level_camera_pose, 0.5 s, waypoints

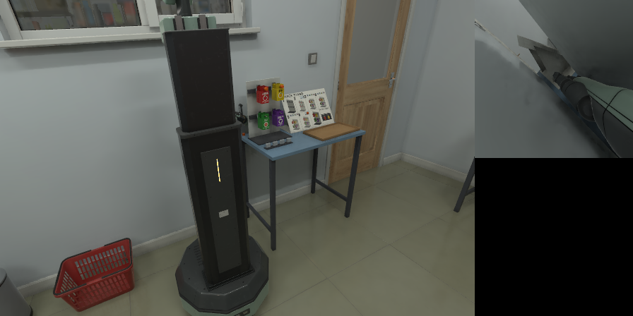R 108 537 1846, 19 29 94, 93 25 -27, 34, tips 68 124 89, 34 172 116, 6 184 122, -21 172 119. Base. Camera 622, -3 43 90, 100 8 0
R527634712519529594593525473034t500500500i500500500m500500500r500500500 B500500500

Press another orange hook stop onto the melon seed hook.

R509635702518529594593526474034r493503492
